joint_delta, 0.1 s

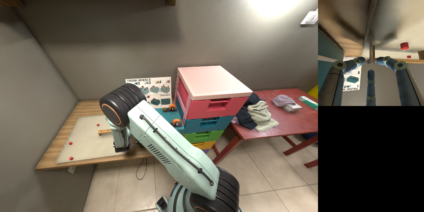R joints -21 46 117 -135 47 108, 563 93 62, 77 -24 -59, 54 74 40, 32, tips 0 -24 147, 20 12 147, -21 12 146. Torso joints 282. Base. Camera 38 160 757, 58 -44 -69, -60 -80 0

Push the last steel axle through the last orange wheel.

R500500499499500500499t500503500i498498500m502498500 B500500500
